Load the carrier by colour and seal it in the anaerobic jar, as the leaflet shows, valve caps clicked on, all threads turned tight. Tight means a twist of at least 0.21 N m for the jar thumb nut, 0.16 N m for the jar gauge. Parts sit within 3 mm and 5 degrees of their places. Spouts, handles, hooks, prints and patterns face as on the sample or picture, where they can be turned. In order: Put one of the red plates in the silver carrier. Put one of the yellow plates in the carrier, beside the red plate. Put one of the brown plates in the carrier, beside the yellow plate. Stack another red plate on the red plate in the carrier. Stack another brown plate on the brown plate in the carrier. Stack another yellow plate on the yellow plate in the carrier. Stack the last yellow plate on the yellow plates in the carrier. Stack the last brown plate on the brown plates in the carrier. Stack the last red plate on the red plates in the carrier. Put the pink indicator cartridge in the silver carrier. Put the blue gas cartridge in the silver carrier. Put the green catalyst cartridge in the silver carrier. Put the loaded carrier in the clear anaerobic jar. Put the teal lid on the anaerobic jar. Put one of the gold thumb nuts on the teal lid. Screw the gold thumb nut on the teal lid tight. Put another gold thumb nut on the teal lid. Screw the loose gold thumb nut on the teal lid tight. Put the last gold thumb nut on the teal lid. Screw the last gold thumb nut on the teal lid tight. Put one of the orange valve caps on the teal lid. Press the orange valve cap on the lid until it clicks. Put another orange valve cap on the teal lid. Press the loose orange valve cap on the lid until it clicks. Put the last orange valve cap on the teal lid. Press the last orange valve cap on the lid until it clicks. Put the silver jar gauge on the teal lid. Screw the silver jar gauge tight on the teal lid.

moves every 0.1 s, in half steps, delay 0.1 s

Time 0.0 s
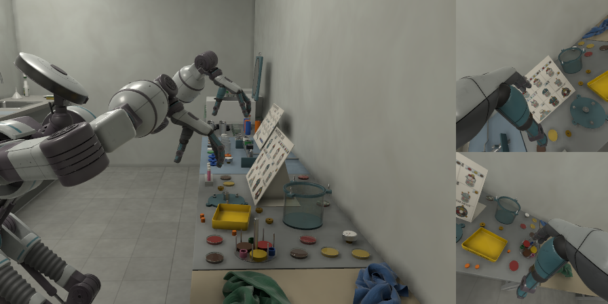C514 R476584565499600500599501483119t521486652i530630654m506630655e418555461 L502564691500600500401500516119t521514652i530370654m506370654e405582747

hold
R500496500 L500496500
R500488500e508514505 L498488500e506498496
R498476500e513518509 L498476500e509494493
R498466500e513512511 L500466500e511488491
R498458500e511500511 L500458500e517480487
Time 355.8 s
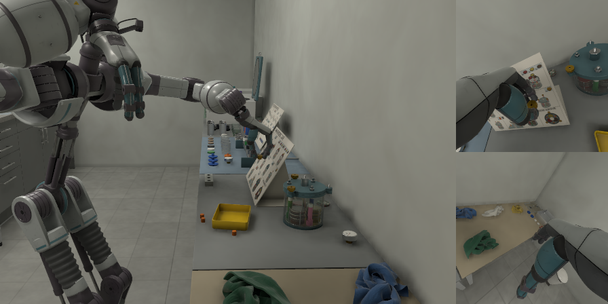C514 R443529474499600500552501414119t521486652i530630654m506630655e349516426 L536598651500600499407500463017t522460653i534424654m509422654e459546742

L569428440500498500500e579512431
L569432440500496500500e577506430
L571438438e576504424
L577462432502496498500e574510418
L583486429e569514412
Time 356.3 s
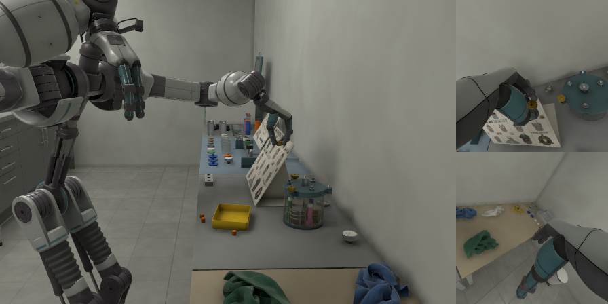C514 R443529474499600500552501414119t521486652i530630654m506630655e348516426 L554581636499600499408499460017t522460653i534424654m509422654e479548723

L581520429500496498500e559520415
L577548434e550528420
L575560436500496498500e542530422
L573564438e538528423
L571566438500496498500e534528421
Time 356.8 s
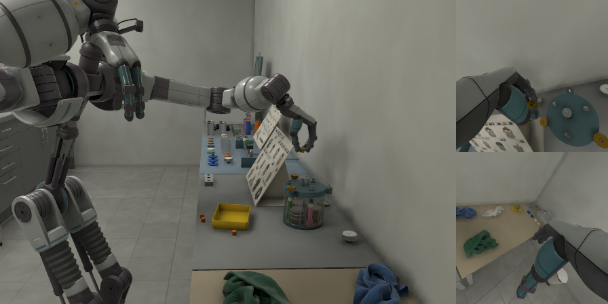C514 R443529474499600500552501414119t521486652i530630654m506630655e348516426 L574589618499600500410499457017t522460653i534424654m509422654e492554701

L571568440e530528421
L566562444500498496500e526522426
L556554451500498496500
L541540465
L528528478500498498500
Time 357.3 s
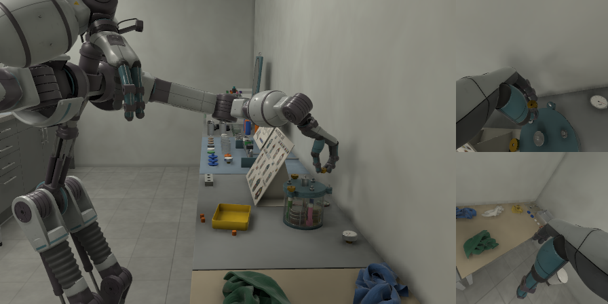C514 R443529474499600500552501414119t521486652i530630654m506630655e348516426 L591604604499600500411499455017t522460653i534424654m509422654e498559683

L513516491
hold
hold
hold
hold
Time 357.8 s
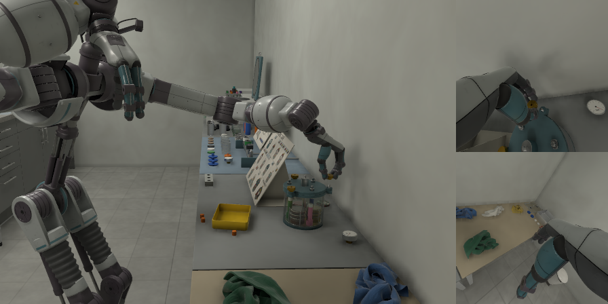C514 R443529474499600500552501414119t521486652i530630654m506630655e348516426 L594606602500600500411500454017t522460653i534424654m509422654e499560681

hold
hold
L500500498
L500504496
L499506492
L499506490
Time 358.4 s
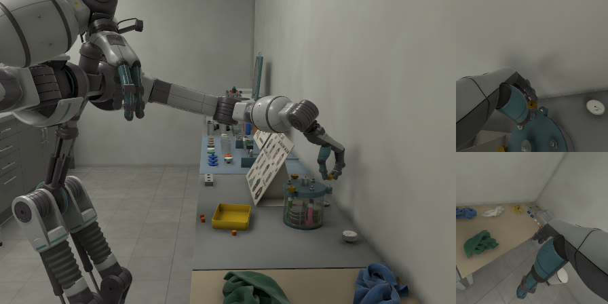C514 R443529474499600500552501414119t521486652i530630654m506630655e348516426 L594607601500600500411500454017t522460653i534424654m509422654e499561680

L499504490
L499506492
L499506492
L499506492
L500506494
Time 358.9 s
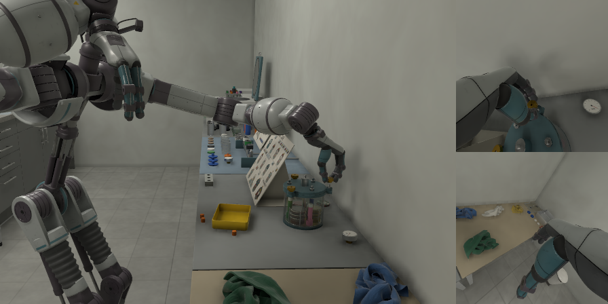C514 R443529474499600500552501414119t521486652i530630654m506630655e348516426 L593609599500600500411500455017t522460653i534424654m509422654e499561678

L500510498
L500510500
L498512500
L498510500
L500510500
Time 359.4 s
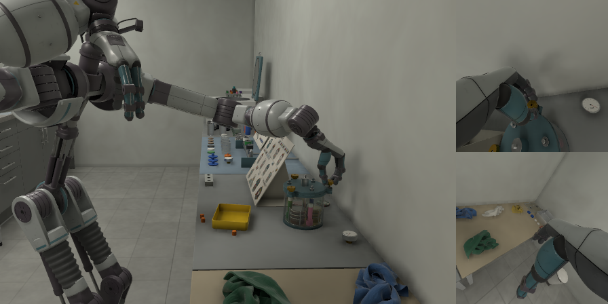C514 R443529474499600500552501414119t521486652i530630654m506630655e348516426 L593611598500600500411500454017t522460653i534424654m509422654e499562678

L500510500
L500512500
L500508500
hold
hold
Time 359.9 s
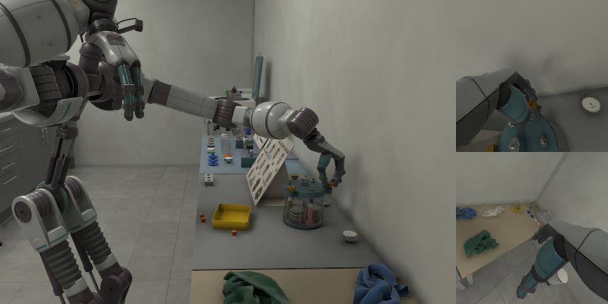C514 R443529474499600500552501414119t521486652i530630654m506630655e348516426 L593613598500600500411500454017t522461653i534424654m509422653e499563677

hold
L500506500500512500500
L502508500500526500500e494494527
L502508500500538500500e491492537
L502508502500548500500t500491498i499505498m500504499e488492545
L502508502500574502500t500496500i500501500m500501500e481492562
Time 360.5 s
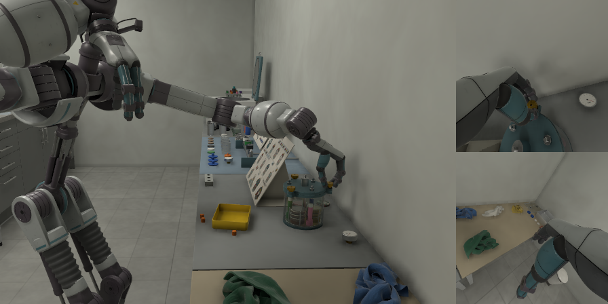C514 R443529474499600501552501414119t521486652i530630654m506630655e348516426 L593613598500600500405500468017t522461653i534425654m509423653e498562682

L500508502500596502500t500499500i500500501m500501500e482470572
L500508502498590500500i500500501m500501500
L500504502496568498500i500501500m500501500
L500504502496522500500t500498499i500500499m500499500
L502500500498476500500t500501499i500498499m500497500
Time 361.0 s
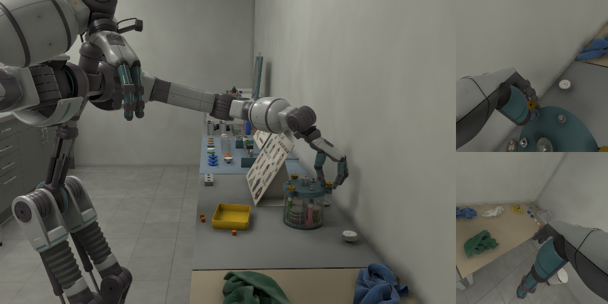C514 R443529474499600500552501414119t521486652i530630654m506630655e348516426 L593614599500600501406500534019t522462653i534424655m509423654e494558695

L502500498500436500500t499504499i499495499m500495500
L502498496500410500500m500495500
L500496496500398500500i500496500m500499500
L502496496500392500500i500499500
L502498498502390500500t500500501i500499500m500501500
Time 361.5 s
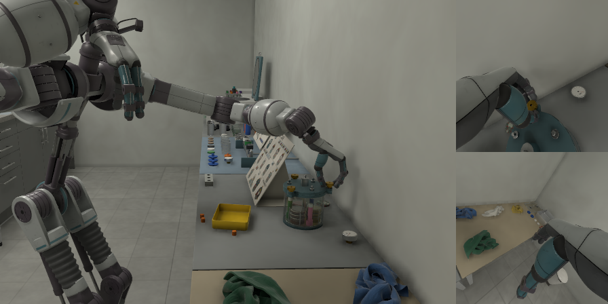C514 R443529474499600500552501414119t521486652i530630654m506630655e348516426 L594613599500600499404499472028t521466652i534418654m509418654e498562681

L502502498504392500500t500501501i500499501m500499501e526508377
L500502498504408500500t500498501i500503501m500502501
L500500498504430502500t500496500m500504500
L500498500504458502500t500499500i500501500m500501500
Lt500494499i500503499m500502499
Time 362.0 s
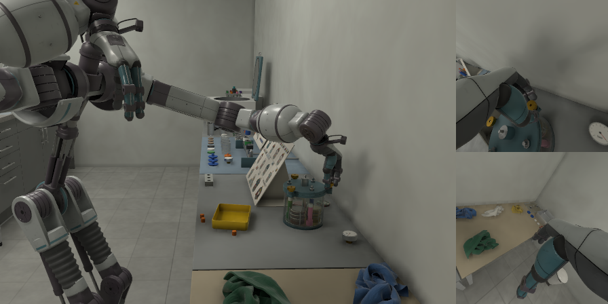C514 R443529474499600500552501414119t521486652i530630654m506630655e348516426 L594613598500600499452499412024t521464653i534420655m509420654e502564657

Lt501490497i499505498m500505498
Lt501487497i499507498m500506498
hold
L500500502500518500500
L498500502500542500500t501489497m500506498
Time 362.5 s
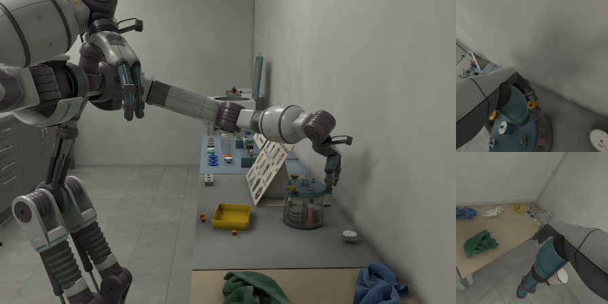C514 R443529474499600500552501414119t521486652i530630654m506630655e348516426 L594613598500600500454500411018t522461653i533424654m509421654e502564658

L498500504500574500500t501488497i500504499m500507498e488494595
L498500504498600500500t500488497
L498500504498614500500t499489497e472488629
L498500504498618500500t499490497i499503499m499505498
L498500504498610500500t498491498i499502500m499504499e470480601
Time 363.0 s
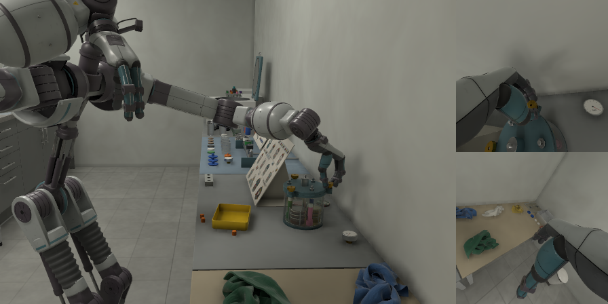C514 R443529474499600501552501415119t521486652i530630654m506630655e348516426 L594613598500600501405500468018t523461653i534424654m509422654e497562684

L498500504496600500500t498492498e476472580
L500500504496590500500t498493499i500502500m500503499
L500500506496576500500t498495499
L502500504496552498500t498497499i500501499m500502499
L502500504498504500500t500499500i500501500m500501500e499496508
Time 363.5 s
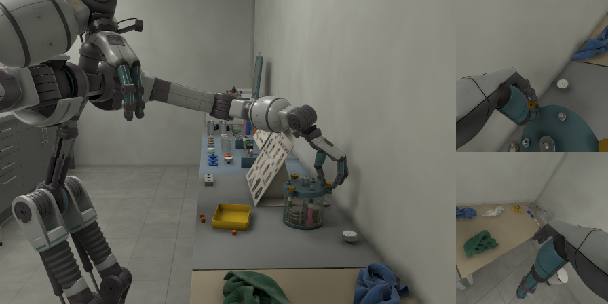C514 R443529474499600501552501414119t521486652i530630654m506630655e348516426 L593613599500600501411500545019t523461653i534423654m509421655e494557696

L502500502498458500500t500500499i499500500m499500500e501510490
L502500500498422500500t500501500i499499500m500499500e501550462
L502502498500402500500e505564435
L500506498500390500500t500501500i500499500m500498500
L502500496502384500500m500498500
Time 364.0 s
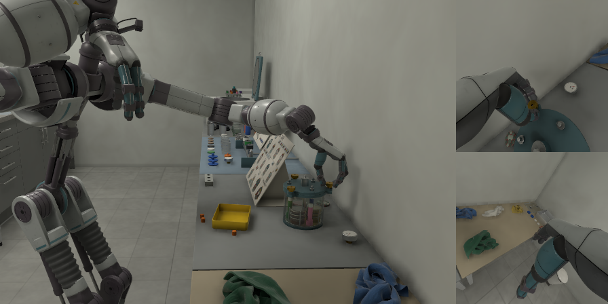C514 R443529474499600500552501414119t521486652i530630654m506630655e348516426 L593613599499600499400499494023t523464653i533421654m508420654e495567685

L502500496502382500500i500499500e532510377
L502500494504386500500t499499500i501501500m501502500
L502498496504406502500t499497500i500501500m501501500
L500500496504434502500t500492498i500503499m500503499
L500500500504484500500t501487497i499505499m500504498
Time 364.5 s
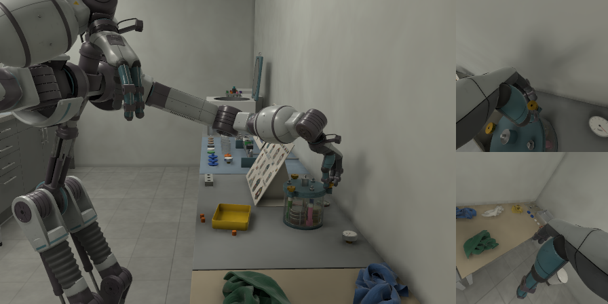C514 R443529474499600500552501414119t521486652i530630654m506630655e348516426 L594613598500600498445499416024t521465653i534421655m509420654e500569658

L500502500504534500500t502485496i499506498m500505498e497496536
L498500504502578500500t501490497m500505498
L498500504500604500500t501488497
L498500504500616500500m499505498e472490627
L498500504500616500500
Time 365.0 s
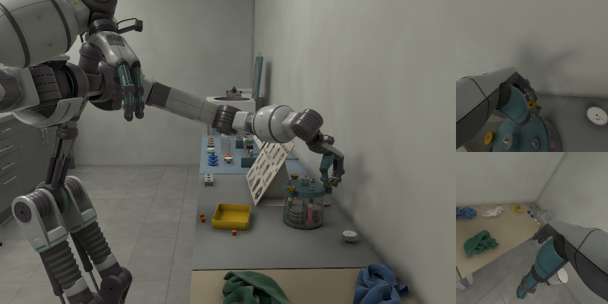C514 R443529474499600501552501414119t521486652i530630654m506630655e348516426 L594613598500600501412500453018t522461653i533424654m509421654e497568678

L500500504498610500500t500488497e474474600
L500500506496602500500e480468580
L500500506496590500500t499490497m500504499
L502500506496574500500
Lt499495498i500502499m500502499
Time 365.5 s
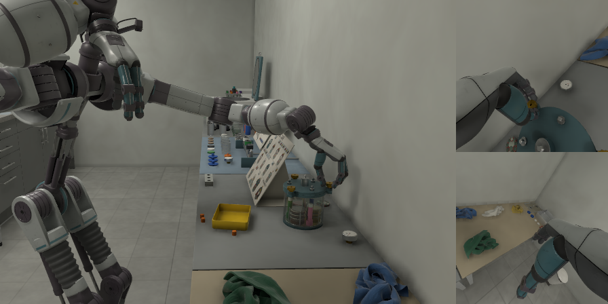C514 R443529474499600501552501414119t521486652i530630654m506630655e348516426 L593613599500600501408500539018t523461653i533423654m508421654e493562695

L502500502498490500500t500501500i500501500m500501500
L502500500498444500500i499500500m500499500e500526480
L502500498500412500500t500501500i500499500e500562446
L502500498500394500500i500499500m500499500
L502500498500386500500t500501500i500499500m500498500
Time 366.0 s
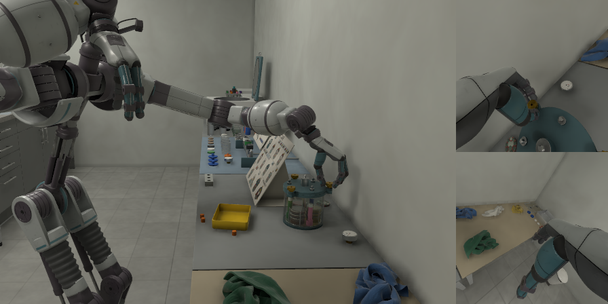C514 R443529474499600500552501414119t521486652i530630654m506630655e348516426 L593613599499600499400499506022t523463653i533421654m508420654e493571686

L504498498502382500500m500499500
L502500496504382500500t501498500i500501500m500501500
L502500494504392500500t499500500m501502500e527498369
L500500496504414502500t500497499i500499500m501500500
L500500498504454502500t500492498i500501499m500501499
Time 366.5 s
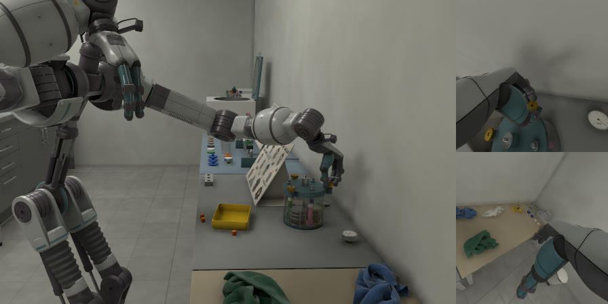C514 R443529474499600500552501414119t521486652i530630654m506630655e349516426 L594613599501600498440499420024t521465653i533421654m509421654e499573658

L500500498504506500500t501486497i499504499m499504499
L500498502502552500500t501486497i499505499m499505499
L500498504502590500500i499505499m500505498e485500606
L500500506500610500500t501487497i500506499m500505498
L498500504500618500500e472488627
